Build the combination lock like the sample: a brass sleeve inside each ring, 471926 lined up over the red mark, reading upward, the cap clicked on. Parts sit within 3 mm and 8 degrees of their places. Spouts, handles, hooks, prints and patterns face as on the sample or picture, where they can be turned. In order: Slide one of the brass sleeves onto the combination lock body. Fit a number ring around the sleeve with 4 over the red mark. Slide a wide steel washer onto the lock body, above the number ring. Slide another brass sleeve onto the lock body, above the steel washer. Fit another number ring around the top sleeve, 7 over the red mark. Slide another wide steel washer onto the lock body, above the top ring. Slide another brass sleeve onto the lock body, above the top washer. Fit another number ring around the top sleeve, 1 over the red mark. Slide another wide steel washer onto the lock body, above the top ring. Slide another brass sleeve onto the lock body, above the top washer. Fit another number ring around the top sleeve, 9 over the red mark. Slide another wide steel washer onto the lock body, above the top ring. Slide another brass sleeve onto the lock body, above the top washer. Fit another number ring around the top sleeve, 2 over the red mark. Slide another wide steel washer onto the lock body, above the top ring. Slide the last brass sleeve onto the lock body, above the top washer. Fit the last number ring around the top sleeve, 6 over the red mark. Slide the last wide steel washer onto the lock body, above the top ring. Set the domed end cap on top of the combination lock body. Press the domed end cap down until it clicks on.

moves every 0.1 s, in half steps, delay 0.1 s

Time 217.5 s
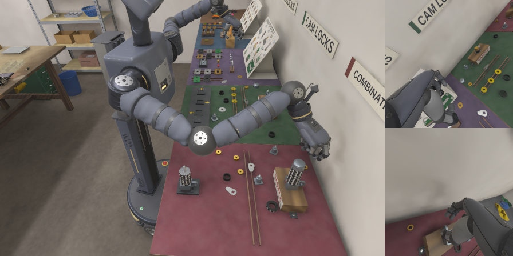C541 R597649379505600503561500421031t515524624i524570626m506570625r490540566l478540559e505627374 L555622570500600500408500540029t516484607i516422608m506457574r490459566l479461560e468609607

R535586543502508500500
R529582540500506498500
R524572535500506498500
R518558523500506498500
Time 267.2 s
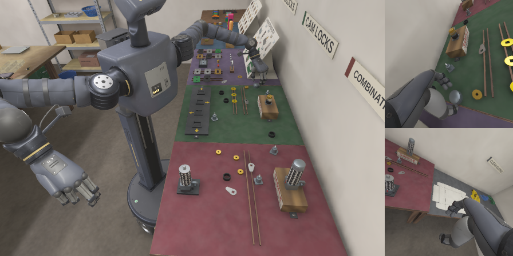C541 R429622327500600500585500448048t515515624i524579626m506579625r490540566l479539559e346584387 L594682553500600500447500585045t515483625i524423625m506423625r490459566l479461560e510611590

L499514498
L499508498
hold
hold
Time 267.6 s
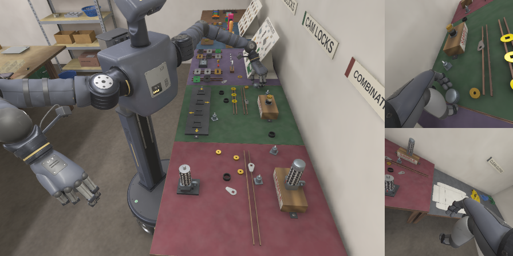C541 R429622327500600500585500448048t515515624i524579626m506579625r490540566l479539559e346584387 L594686553500600500447500585045t515483625i524423625m506423625r490459566l479461560e511611589

hold
Lt500490500i500508500m500509500
Lt500487500i500511500m500512500
Lt500495500i500508501m500508500
Lt501490497i499502499m500502498r500500499l500500499
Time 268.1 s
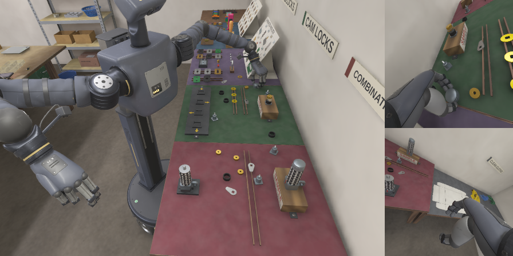C541 R429622327500600500585500448048t515515624i524579626m506579625r490540566l479539559e346584387 L594685553500600500447500585032t515477625i524430626m506430626r490459566l479461560e511611589

Lt502473491i499508497m499509495r500500497l501500497
Lt504460483i498516494m499516492
Li498519494r500500497l501499497
Lt504462483i498521493m500520492r500500497l501500497
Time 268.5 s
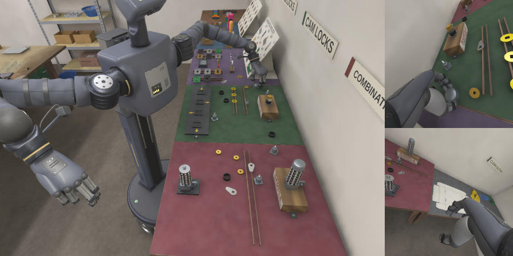C541 R429622327500600500585500448048t515515624i524579626m506579625r490540566l479539559e346584387 L594686553500600500447500585029t516473624i524429625m506430625r490459563l479461557e511611589

Lt504463484l500500498
Lr500500497l500500498
Ll500500498
L500496500
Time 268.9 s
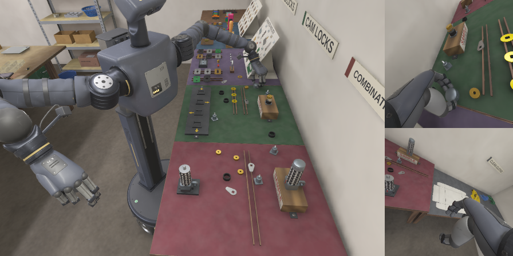C541 R429622327500600500585500448048t515515624i524579626m506579625r490540566l479539559e346584387 L594686553500600500447500585028t516474624i525430625m506430625r490460560l479461554e511611589

L500488500i496520494r500499497l500499498
L499478498
L497466495
L491458480
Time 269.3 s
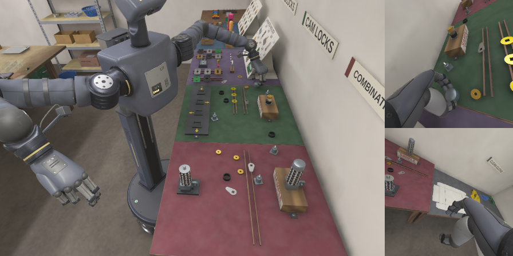C541 R429622327500600500585500448048t515515624i524579626m506579625r490540566l479539559e346584387 L594682553500600500447500585029t516474624i524430625m506430625r490459557l479460552e510611590

L483456455500502500500t503462483r499499499l500499499
L475458432500504500500
L468462415500504500500
L464468408500504500500e502492499
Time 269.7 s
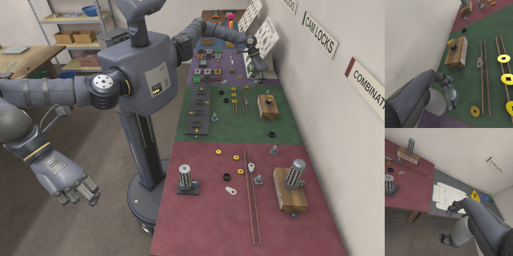C541 R429622327500600500585500448048t515515624i524579626m506579625r490540566l479539559e346584387 L589673541500600500448500586029t516474624i523430625m506430625r490458556l478459551e507608590

L463474406498506501500e506496499
L460478405498506501500e513496495
L458482405500506500500
L458484405500504500500
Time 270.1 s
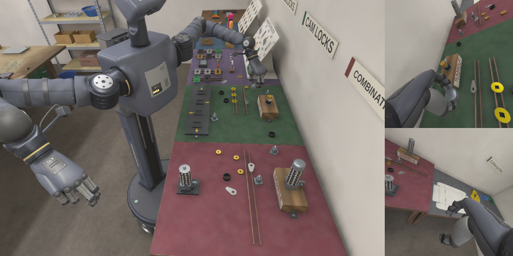C541 R429622327500600500585500448048t515515624i524579626m506579625r490540566l479539559e346584387 L581668520500600500452500588029t516474624i523430625m506430625r490458556l478459551e509606590

L458484405498504501500
L457484407498504501500
L455484408500504500500
L454484407500506500500
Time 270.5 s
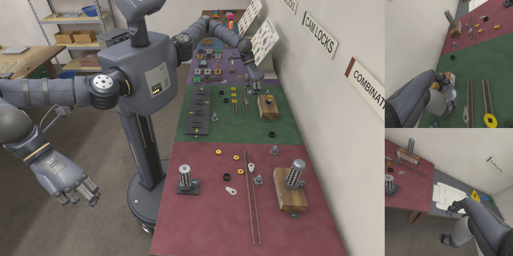C541 R429622327500600500585500448048t515515624i524579626m506579625r490540566l479539559e346584387 L571664499500600500455500589029t516474624i523430625m506430625r490458556l478459551e517605587

L452484407498506501500
L452484407498504501500
L452484410500504500500
L452484410500504500500
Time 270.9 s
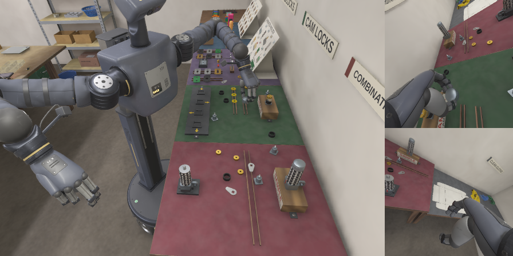C541 R429622327500600500585500448048t515515624i524579626m506579625r490540566l479539559e346584387 L561661479500600500459500591029t516474624i523430625m506430625r490458556l478459551e531606580

L449484409498504501500
L447484410498506501500e583504417
L447484410500506500500e581496402
L447484410499504498500
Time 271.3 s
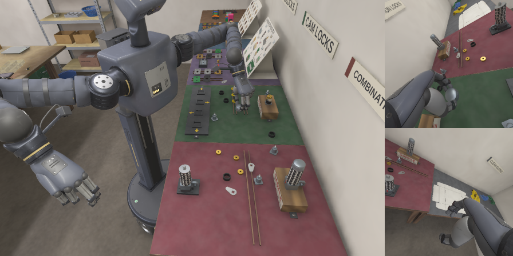C541 R429622327500600500585500448048t515515624i524579626m506579625r490540566l479539559e346584387 L549657458500600500463500593029t516474624i523430625m506430625r490458556l478459551e549608564

L445484411498504501500
L445484414498506501500
L443484415500506500500
L443484415500504500500e531490368
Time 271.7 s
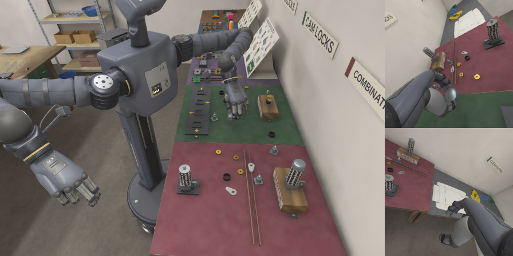C541 R429622327500600500585500448048t515515624i524579626m506579625r490540566l479539559e346584387 L537654439500600500466500594029t516474624i523430625m506430625r490458556l478459551e564607538

L442484413500504500500e520486369
Re501496502 L440484414499506498500e508484371
L439484417497506499500e496486379
Re499508498 L438484418498504501500e487488382
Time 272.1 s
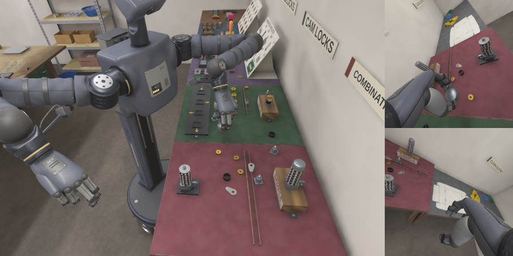C541 R429623327500600500585500448048t515515624i524579626m506579625r490540566l479539559e346583387 L524651420500600500470500595029t516474624i523430625m506430625r490458556l478459551e569605509

L438482418500504500500e480488386
L438484418500506500500e468488390
L438484418498506501500e461488398
L435484421498506501500e456486406
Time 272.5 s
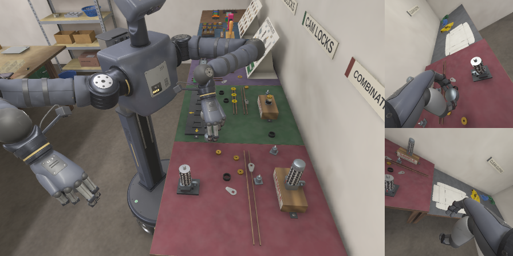C541 R429623327500600500585500448048t515515624i524579626m506579625r490540566l479539559e346584387 L510647401500600500473500596029t516474624i523430625m506430625r490458556l478459551e564602483

L435482421
L437486425500504500500
L442486431499506498500
L452488444497504499500t502462483i498521493m499519493r500499500e455484447
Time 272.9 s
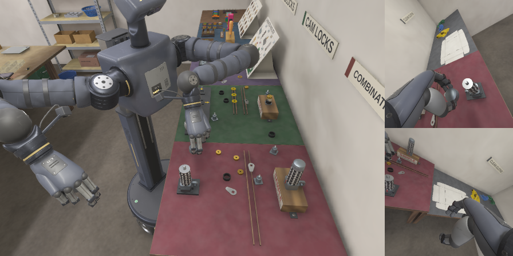C541 R429622327500600500585500448048t515515624i524579626m506579625r490540566l479539559e346585387 L496644384500600501477499597029t516474624i523430625m506430625r490458556l478459551e553599463

L462490459498502501500e465470464
L475494475498502501500e474470478
L488496486
L494498494
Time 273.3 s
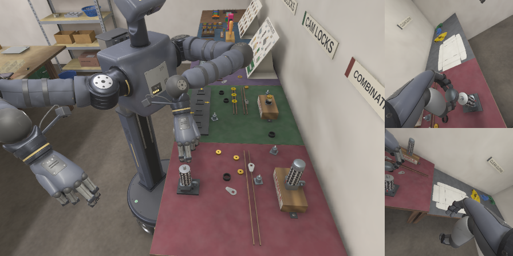C541 R429622327500600500585500448048t515515624i524579626m506579625r490540566l479539559e346584387 L488643375500600500479500598028t513473624i524430625m506430625r490457556l478459551e544594454

L499498498
hold
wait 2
Lt506463484m500520492
L501502502
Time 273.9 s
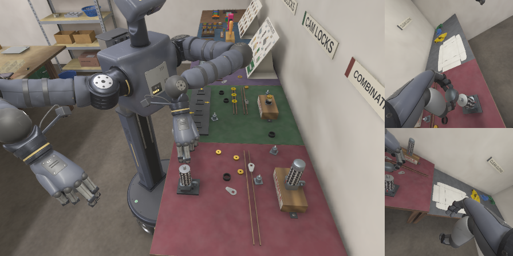C541 R429622327500600500585500448048t515515624i524579626m506579625r490540566l479539559e346584387 L488642375500600500479500598028t513473624i524430625m505429625r490457556l478459551e544594453

L499514503
L498528505
L499536503
L501538502
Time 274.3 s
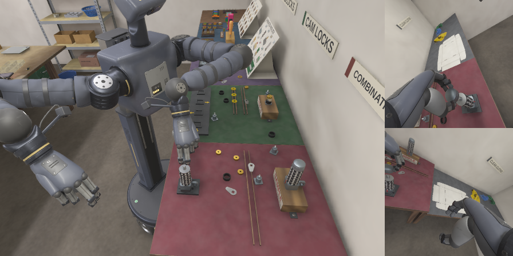C541 R429622327500600500585500448048t515515624i524579626m506579625r490540566l479539559e346584387 L488646375500600500479500598028t515473624i524430625m506430625r490457556l478459551e544596453

L498532501
L498520501
L500512500
L501510502
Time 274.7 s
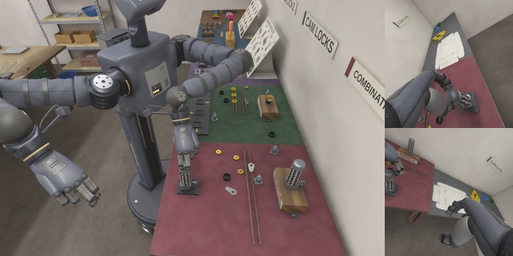C541 R429622327500600500585500448048t515515624i524579626m506579625r490540566l479539559e346584387 L487653375500600500479500598028t515473624i524430625m506430625r490457556l478459551e544600452

L501508502
L500504500
L500502500
hold
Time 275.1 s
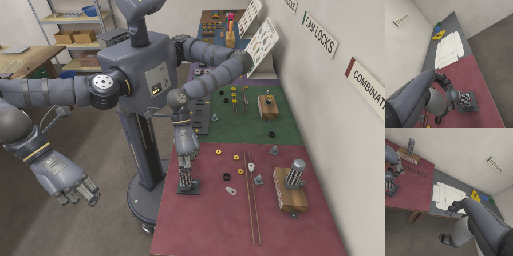C541 R429622327500600500585500448048t515515624i524579626m506579625r490540566l479539559e346584387 L488655375500600500479500598028t515473624i524430625m506430625r490457556l478459551e544601452

hold
hold
L500502500t506462483
L500508500e499514498
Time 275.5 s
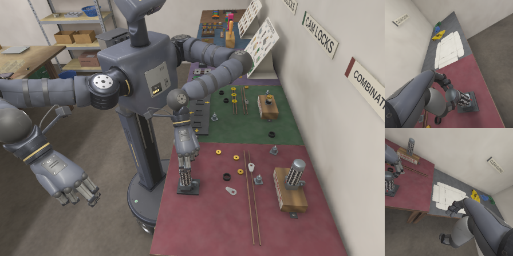C541 R429622327500600500585500448048t515515624i524579626m506579625r490540566l479539559e346584387 L488655375500600500479500598028t515473624i524430625m506430625r490457556l478459551e544601452

L500510500e503524501
L500508500e499524498
L501510502e499520498
L501512502e500510500
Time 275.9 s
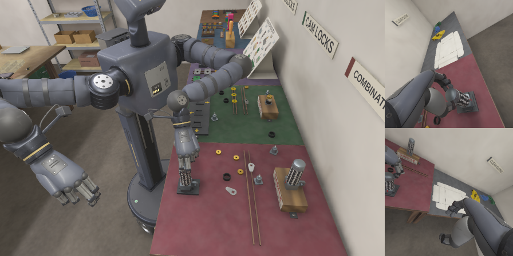C541 R429622327500600500586500448048t515515624i524579626m506579625r490540566l479539559e346584387 L488656375500600499479501598028t516474624i524430625m506430625r490457556l478459551e544605452

L500514500
hold
L501514502
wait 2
L501522502
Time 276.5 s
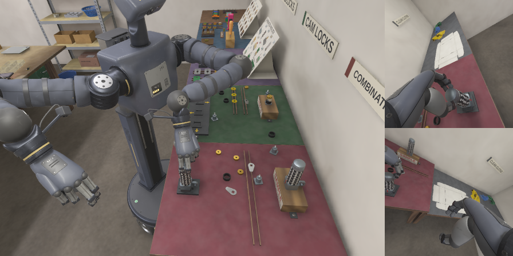C541 R429622327500600500585500448048t515515624i524579626m506579625r490540566l479539559e346584387 L487656375500600499479501598028t516474624i524430625m506430625r490457556l478459551e545606452

L501528502
L501532502t504461482i497519494
L500536500504500500500
hold
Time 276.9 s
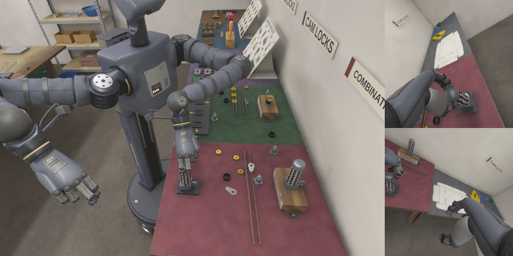C541 R429622327500600500585500448048t515515624i524579626m506579625r490540566l479539559e346584387 L488658375500600498479502598027t515473623i524431624m506431624r490457556l478459551e545606452

L501526502
hold
hold
L501518502
L501512502
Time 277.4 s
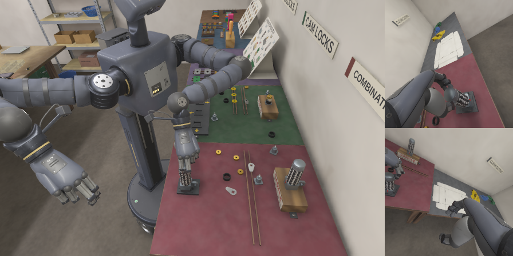C541 R429622327500600500585500448048t515515624i524579626m506579625r490540566l479539559e346584387 L487658375500600498479502598027t514473623i524431624m506431624r490457556l478459551e545607452

L500506500
L501502502
L501500502
hold
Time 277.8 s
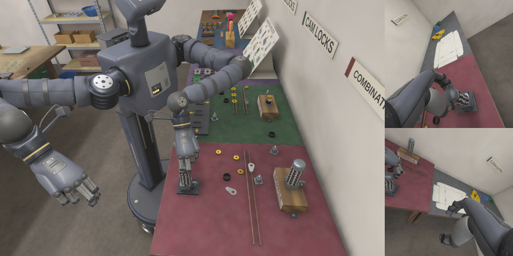C541 R429622327500600500585500448048t515515624i524579626m506579625r490540566l479539559e346585387 L488658375500600500479500598027t514473623i524431624m506431624r490457556l478459551e545607452

L500500500
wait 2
Lt502479494i498510498m500510497
Lt500499500i500501500m500501500
Lt500501500i500499500m500499500
Lt500502500i500497500m500497500
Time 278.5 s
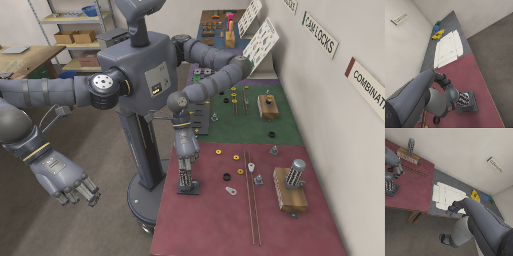C541 R429622327500600500585500448048t515515624i524579626m506579625r490540566l479539559e346584387 L488657375500600500479500598029t514474624i524430625m506431625r490457556l478459551e544606452

Lt500502499i500496500m500496500
Lt501508500i500493500m500494500r500501502l500501501
Lt501507500i500495500r500501504l501502505
Lt501504500i499499500m500499500r500501503l500501504
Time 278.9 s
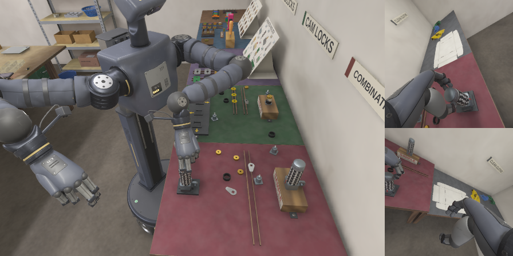C541 R429622327500600500585500448048t515515624i524579626m506579625r490540566l479539559e346584387 L488658375500600500479500598038t514479624i524425625m506426625r490458557l478459551e544606452

L500496500r500501506l500501503
L500486500t500500501l501501504
L501476502t500500501i500501501r500501505l501501504
L501470502m501500501r500500502l501500503
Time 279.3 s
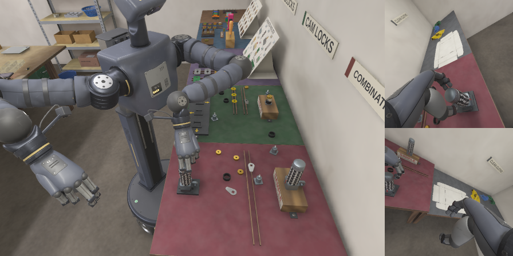C541 R429622327500600500585500448048t515515624i524579626m506579625r490540566l479539559e346584387 L488656375500600500479500598043t515483624i524424625m506425625r490459563l478461556e544606452

L502474499r500500502
L502484499r500500501
L500492500
hold
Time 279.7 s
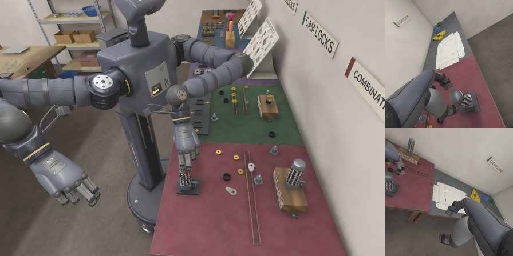C541 R429622327500600500585500448048t515515624i524579626m506579625r490540566l479539559e346584387 L488651375500600500479500598043t515483625i524425626m507425626r490459566l479461559e544603452

hold
hold
Lt500491500i500509500m500509500
Lt500487500i500513500m500513500
Lt500488500i500514500m500513500
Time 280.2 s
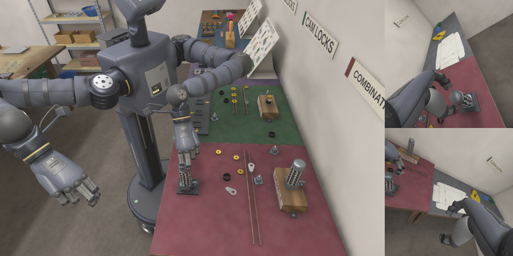C541 R429622327500600500585500448048t515515624i524579626m506579625r490540566l479539559e346584387 L488651375500600500479500598039t515481625i524427626m507427626r490460566l479461559e544603452

Lt500488499i500507499m500507499
Lt500496499i500506499m500506499
Lt500496500
Lt500499500i500501500m499501500
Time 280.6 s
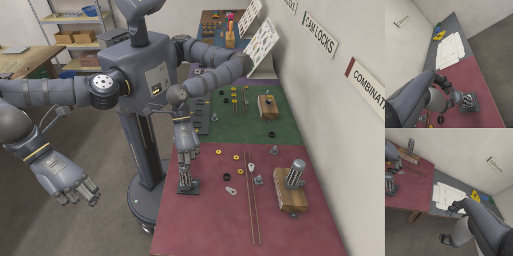C541 R429622327500600500585500448048t515515624i524579626m506579625r490540566l479539559e346584387 L488651375500600500479500598011t515466624i524440625m507440625r490460566l479461559e544603452

Lt502485495i499507498m499506497r500500498l500500499
Lt501496499i499501500m500502500r500501500l500500501
Lt501486495i499507498m500507497r500500498l500500499
Lt499506503i501497501m500497502r500500501l500500501
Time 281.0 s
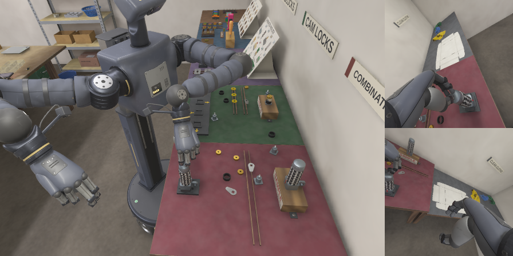C541 R429622327500600500585500448048t515515624i524579626m506579625r490540566l479539559e346584387 L488651375500600500479500598000t516457622i523445624m506445624r490460565l479461559e544603452

Lt500497499i500503499m500502499r500500499l500500499
Lt499507503i500497501m500496502r500500501l500500501
hold
hold
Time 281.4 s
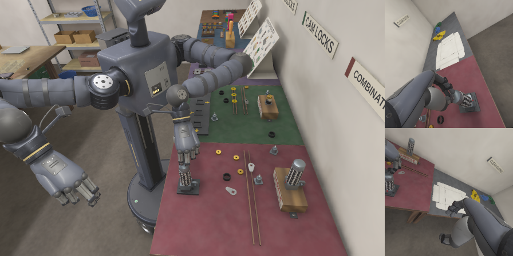C541 R429622327500600500585500448048t515515624i524579626m506579625r490540566l479539559e346584387 L488651375500600500479500598000t515460623i523445625m506444625r490460565l478461559e544603452

Ll501500500
hold
L500502500
L500508500
L500512500
L500514500
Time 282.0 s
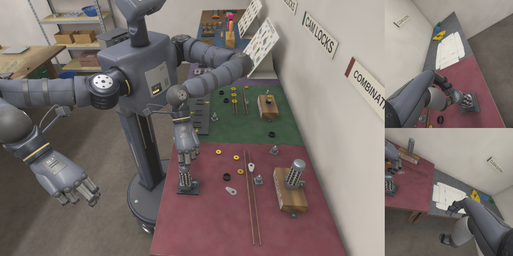C541 R429622327500600500585500448048t515515624i524579626m506579625r490540566l479539559e346584387 L488651375500600500479500598006t515463625i523443625m506442625r490460566l479461559e544603452

L501516502
L499522503
L499528503i501499501
L501534502e500510500
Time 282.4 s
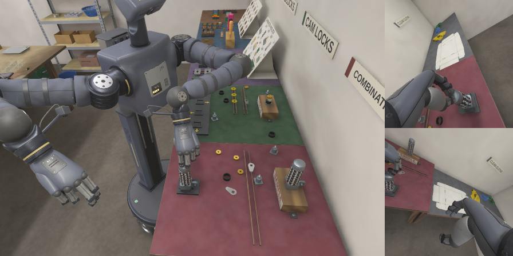C541 R429622327500600500585500448048t515515624i524579626m506579625r490540566l479539559e346584387 L488652375500600499479501598005t515463625i523444625m506443625r490460566l479461559e545605452

L501540502t501500499i501498501e499512498
L501542502t501500499e500516500
Li501497501
L500542504m501498502
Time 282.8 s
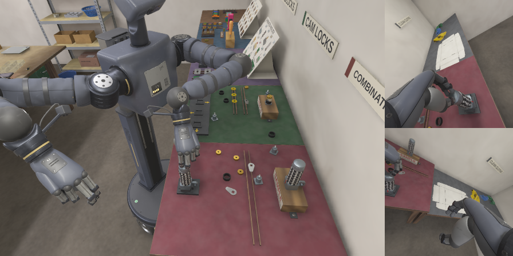C541 R429622327500600500585500448048t515515624i524579626m506579625r490540566l479539559e346584387 L488653374500600497479502598005t514465624i523445625m506444624r490460566l479461559e545604452

Lm500498501
Lt501493498i500501500m500501500r500500499l500500499
Lr500500497l500500498
L500536504
L500528504l500499498
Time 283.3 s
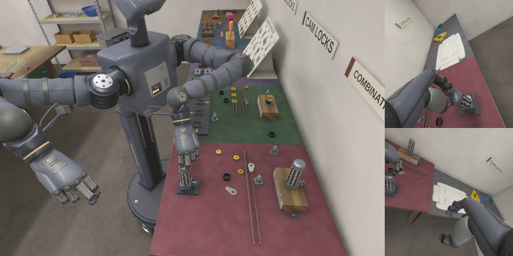C541 R429622327500600500585500448048t515515624i524579626m506579625r490540566l479539559e346585387 L488653375500600497479503598005t514465624i523445624m506444624r490460564l479461558e545604452

L500516504r500499498
L500506504
L499498503
L499490503t501496499
